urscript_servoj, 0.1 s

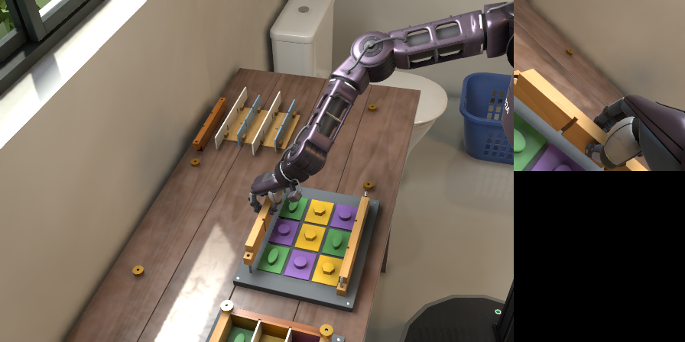R joints 79 7 -116 64 48 -59 97, 617 -11 88, 1 -1 -100, 96 -27 2, 13, tips 13 25 104, 20 51 105, 6 51 105, -9 36 47, -18 35 42. Torso joints 767. Base. Camera 516 941 1076, 9 -74 -67, -100 -5 -7
servoj([1.3864, 0.1282, -2.0160, 1.1166, 0.8378, -1.0223, 1.6889])
rq_move(214)
set_thumb([0.013, 0.025, 0.104])
set_index([0.020, 0.051, 0.105])
set_middle([0.006, 0.051, 0.105])
set_ring([-0.009, 0.036, 0.047])
set_little([-0.018, 0.035, 0.042])
set_torso([0.767])
set_base([0.000, 0.000, 0.0000])

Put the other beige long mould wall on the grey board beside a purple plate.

servoj([1.3544, 0.1022, -2.0401, 1.0547, 0.8348, -0.9872, 1.6995])
rq_move(255)
set_thumb([0.015, 0.041, 0.098])
set_index([0.019, 0.042, 0.102])
set_middle([0.005, 0.044, 0.102])
set_torso([0.766])
set_base([0.000, 0.000, -0.0001])
